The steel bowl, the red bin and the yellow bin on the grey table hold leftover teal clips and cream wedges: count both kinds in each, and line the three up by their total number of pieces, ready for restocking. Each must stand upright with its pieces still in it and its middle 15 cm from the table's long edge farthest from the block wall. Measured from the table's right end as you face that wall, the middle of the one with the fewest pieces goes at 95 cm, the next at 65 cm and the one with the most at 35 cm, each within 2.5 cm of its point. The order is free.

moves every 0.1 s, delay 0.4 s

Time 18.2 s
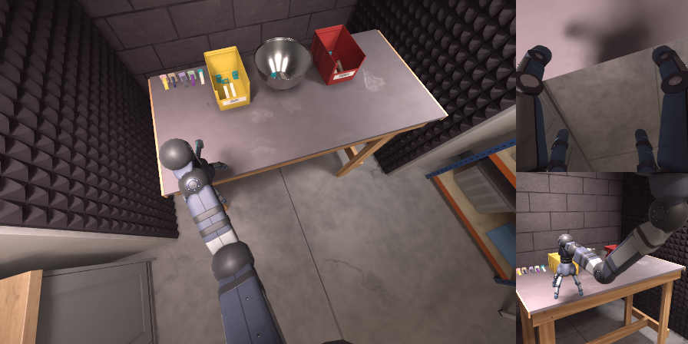C569 R461655298500600506570504429150t500414647i586500647m500586647r414500647e492615239

hold
R500494504503499501500t500504500i496500500m500496500r504500500
R501484511507497503500t500507500i493500500m500493500r507500500
R501475519509495504500t500510500i490500500m500490500r510500500
R501468526508494504500t500510500i490500500m500490500r510500500
R502462530507495503500t500509500i490500500m500490500r510500500
R504460532506495502500t500507500i489500500m500489500r511500500
R504460532507495502500t500505500i489500500m500489500r511500500
R505459533508495502500t500505500i489500500m500489500r511500500
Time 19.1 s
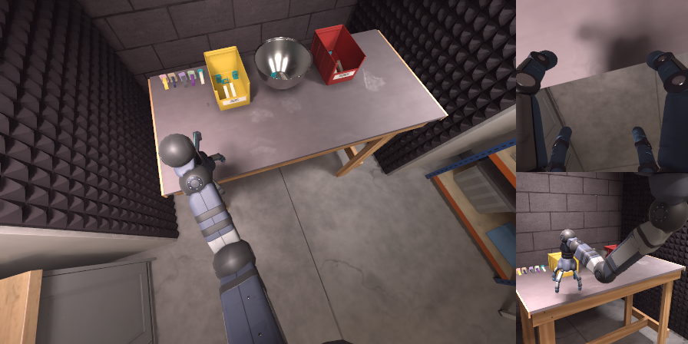C569 R462648305495599516574514434138t500423647i577500647m500577647r423500647e493615240

R506460533507496501500t500506500i489500500m500489500r511500500
R506460534507496500500t500507500i489500500m500489500r511500500
R507461535506495499500t500508500i489500500m500489500r511500500
R508462535505495499500t500509500i489500500m500489500r511500500
R509463535505495499500t500509500i488500500m500488500r512500500
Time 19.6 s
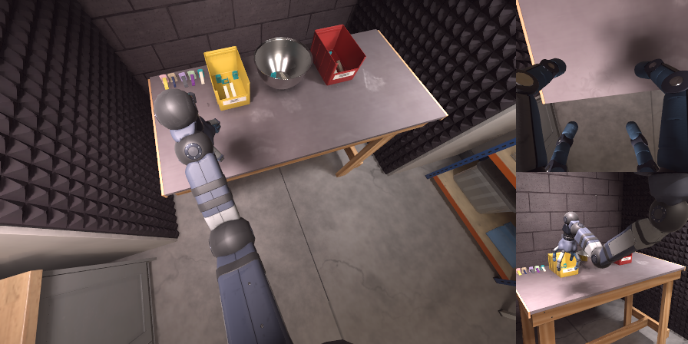C569 R463628321489596526578524443114t500433647i563500647m500563647r437500647e492602251

R509466533504495498500t500509500i488500500m500488500r512500500
R509471530503496498500t500508500i488500500m500488500r512500500
R508477526503497498500t500509500i494500500m500494500r506500500
R506487517502498499500t500510500i494500500m500494500r506500500
R503495507t500511500i496500500m500496500r504500500
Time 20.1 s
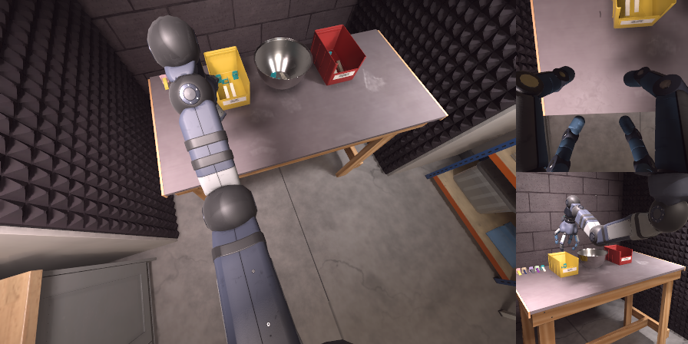C569 R468605342488593535584529454083t500446647i545500647m500545647r455500647e494582263

Rt500511500
Rt500509497i486500495m500486495r514500495
R500500500t500502500i499500500m500499500r501500500
Rt500502499i498500499m500498499r502500499 B503496500
Rt500500501i506500502m500506502r494500502 B512487500
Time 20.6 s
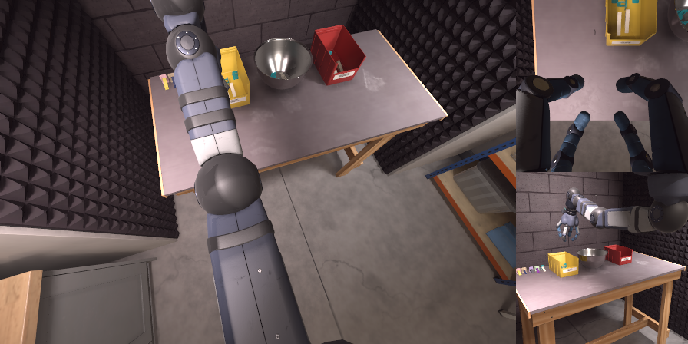C569 R471597351488592537586528458057t500461647i534500647m500534647r466500647e496564268

B523476500
B532467500
B536462500
B534463500
B529469500
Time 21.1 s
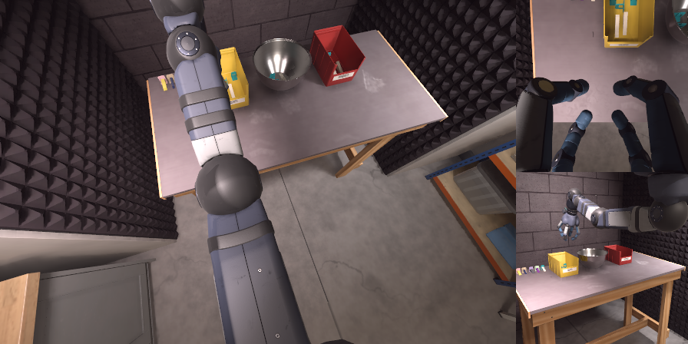C569 R471597351488592538586528458048t500467646i531500646m500531646r469500646e495564266

B517479500
hold
hold
hold
hold
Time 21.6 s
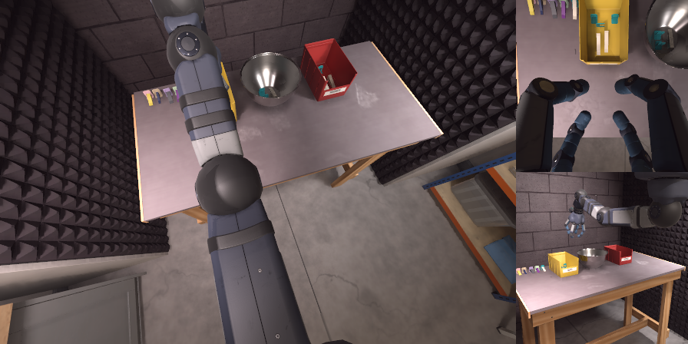C569 R471597351488592538586528458050t500467646i533500647m500533647r467500647e495564266

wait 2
R500501500
R500506500e500506500
R500512500e500512500
R500518500e500518500
R500522500e500522500
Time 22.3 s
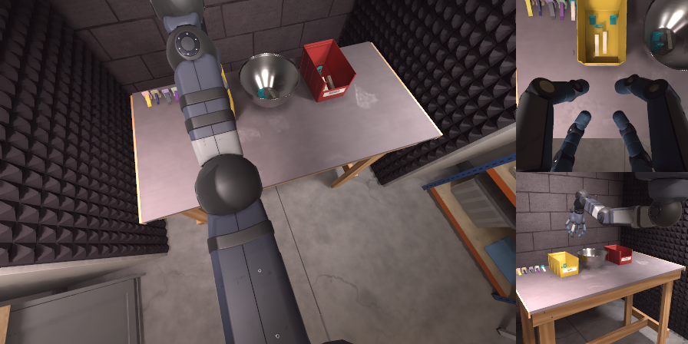C569 R471597351488592538586528458050t500467646i533500647m500533647r467500647e496564268

R500527500e500526499
R500525500e500525500
R500523500e500523500
R500521500e500522500
R500521500e500521500
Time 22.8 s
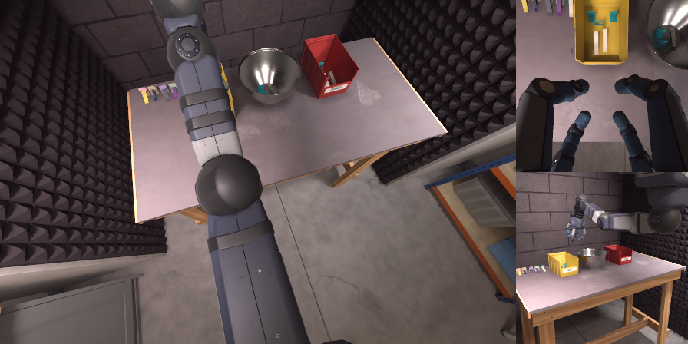C569 R471598351488592538586528458050t500467646i533500647m500533647r467500647e496565268

R500521500e500521500
R500521500e500521500
R500519500e500520500
R500520500e500520500
R500519500e500519500
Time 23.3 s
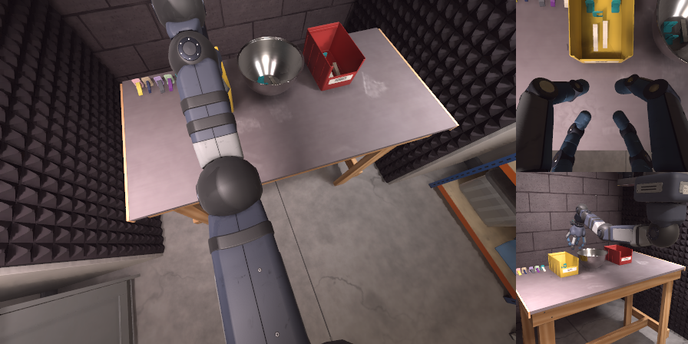C569 R471599351488592538586528458050t500467646i533500647m500533647r467500647e496566268

R500519500e500519500
R500519500e500520500
R500520500e500520500
R500518500e500519500
R500514500e500516501
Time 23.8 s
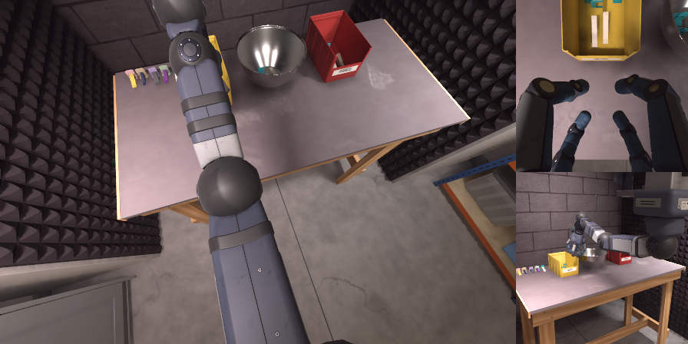C569 R471599351488592538586528458050t500467646i533500647m500533647r467500647e496566268

R500509500
hold
hold
hold
hold
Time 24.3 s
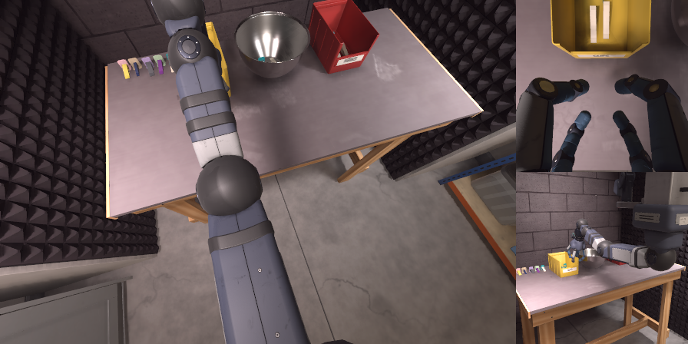C569 R471597351488592538586528458050t500467646i533500647m500533647r467500647e496565268

hold
R498505504503500501500
R497510509506501502500
R495515514510501503500
R494518518513500504500
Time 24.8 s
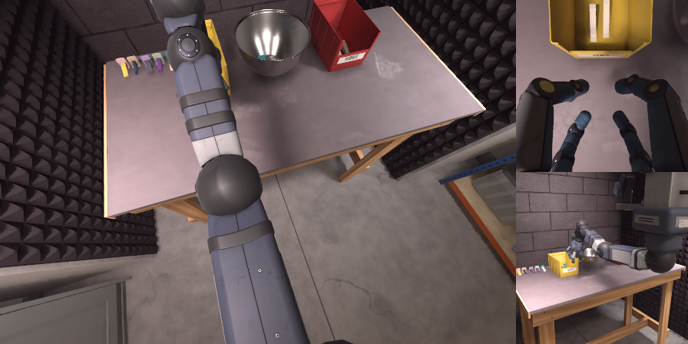C569 R471597351488592538586528458050t500467646i533500647m500533647r467500647e496565268

R493522520514500504500
R492522521515500504500
R492521520515500504500
R494521519514500504500
R495521517509500503500
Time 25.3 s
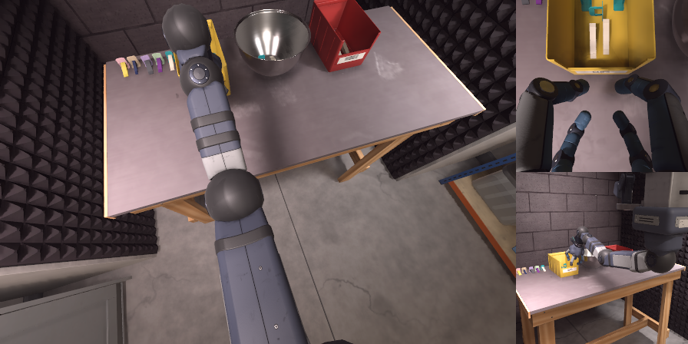C569 R469604358484584552584539463050t500467646i533500647m500533647r467500647e496574266

R496522515
R497522511
R498521506501500500500t500501500i498500500m500498500r502500500
R499519503t500505500i495500500m500495500r505500500
R499514502
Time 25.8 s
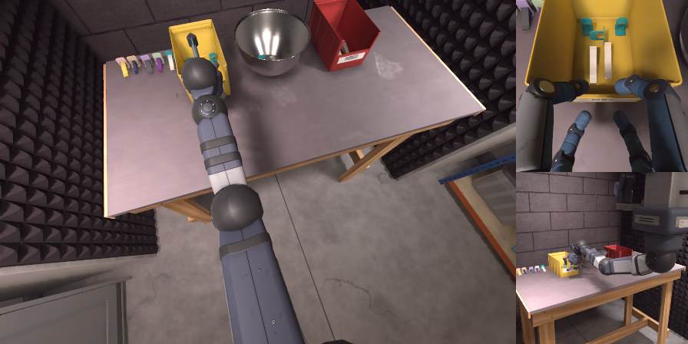C569 R465615369480571568582550472050t500467646i533500647m500533647r467500647e496584263

R500508501t500505500i495500500m500495500r505500500
Rt500505500i495500500m500495500r505500500
Rt500499500i495500500m500495500r505500500
Rt500499500i495500500m500495500r505500500
Ri495500500m500499500r501500500
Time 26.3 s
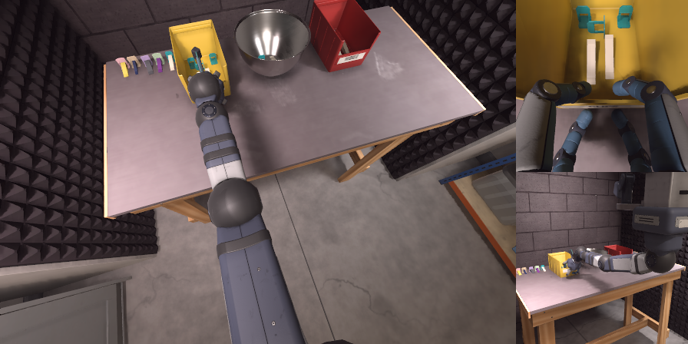C569 R464625371480570569582551472042t500471647i529500647m500529647r471500647e496580264

Ri495500500m500501500
Rt500504499i497500498m500496498r505500498
Rt500508498i492500496m500489496r512499496
Rt500511496i488500494m500484494r516499493
Rt500509497i490501496m501489496r512498495
Rt500509496i490501496m503491496r511497495
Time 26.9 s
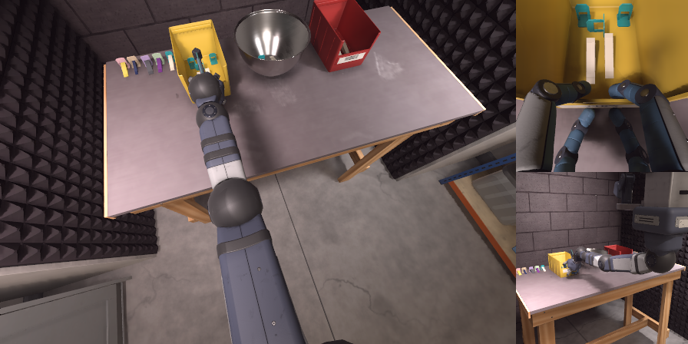C569 R464625371480570568582551472039t500470647i522500647m500525647r475501647e496580264

Rt500509496i491502496m504492496r508495497
Ri490502495m505491496r509495496
Ri491502496r509494496
hold
R500496502r509493496e501500499
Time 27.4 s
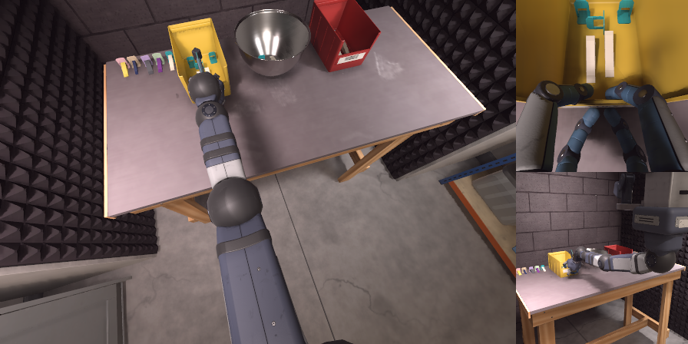C569 R464625371480571568582550472027t500474646i518499644m497518644r482503644e496580264

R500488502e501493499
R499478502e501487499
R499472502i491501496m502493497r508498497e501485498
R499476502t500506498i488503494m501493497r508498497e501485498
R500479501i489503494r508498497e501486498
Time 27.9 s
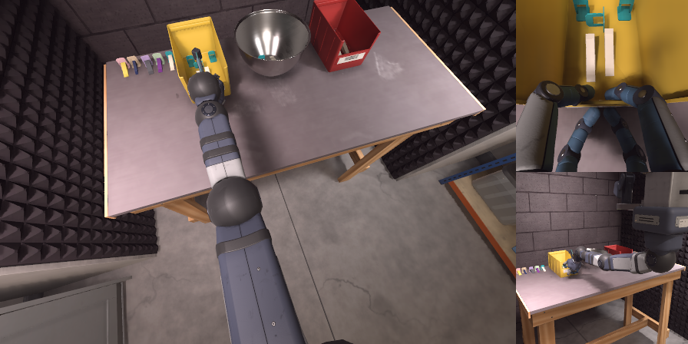C569 R464625371480571567582550471023t500477644i517499644m498516644r483502644e496579265

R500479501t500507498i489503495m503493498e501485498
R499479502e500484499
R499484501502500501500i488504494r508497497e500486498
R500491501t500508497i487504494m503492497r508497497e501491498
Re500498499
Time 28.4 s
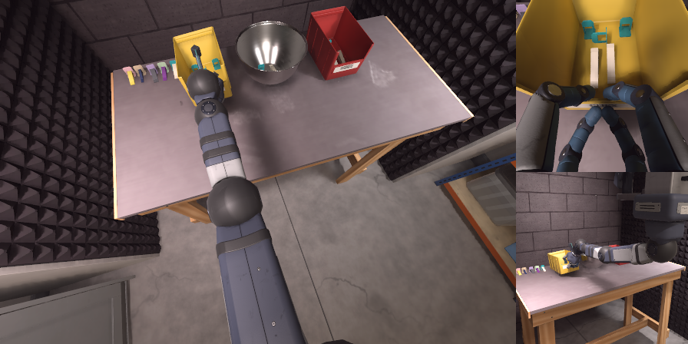C569 R464623371480571567582550471020t500477645i516496645m497513642r487503642e496581265

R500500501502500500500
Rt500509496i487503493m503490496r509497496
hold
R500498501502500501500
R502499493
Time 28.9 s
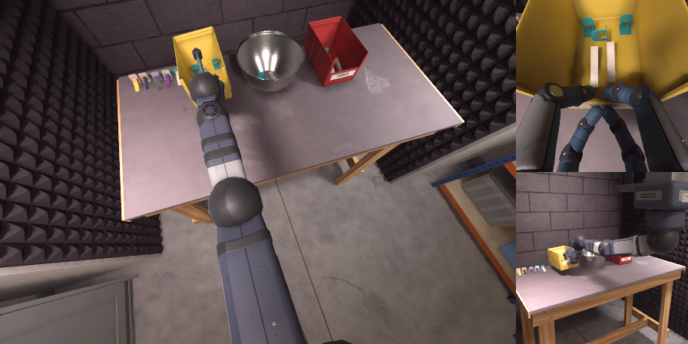C569 R464625371480571568582551472019t500478646i516497645m497513643r487503643e496580264

R506501481
R509503468501499500500
R512504459
R514504454501500500500
R515504452500500500500
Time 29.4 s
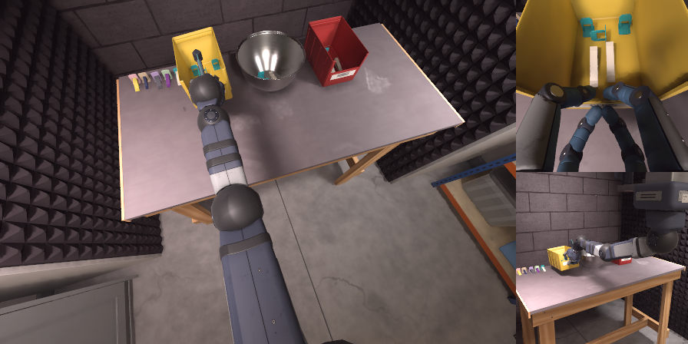C569 R465625369480570568581551472018t500479646i516497646m497513643r487503643e497585263

R514504451
R515505451
R514505451500500500500
R515505451
R515504452500500500500
